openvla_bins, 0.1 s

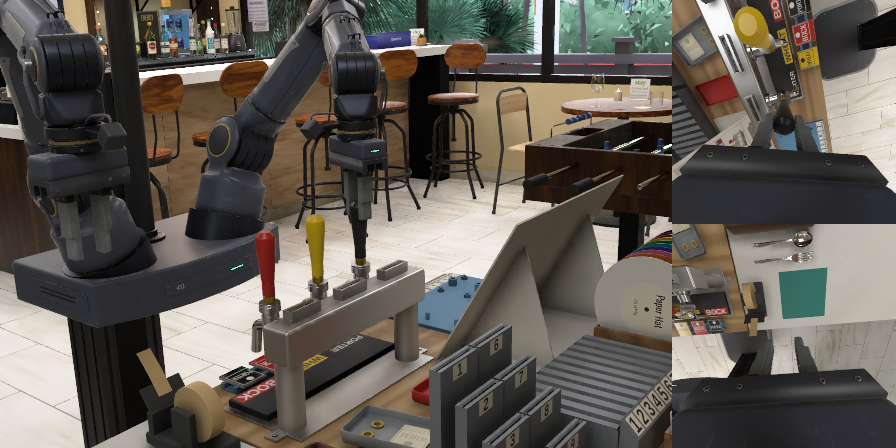R -307 28 1005, 4 97 25, -64 22 -74, 30. L 38 -23 1344, 4 97 25, -48 -20 85, 29. Base. Camera 579, -4 -97 -25

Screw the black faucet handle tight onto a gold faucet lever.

128 128 128 128 128 128 69 128 128 128 128 149 133 3 128 128 128
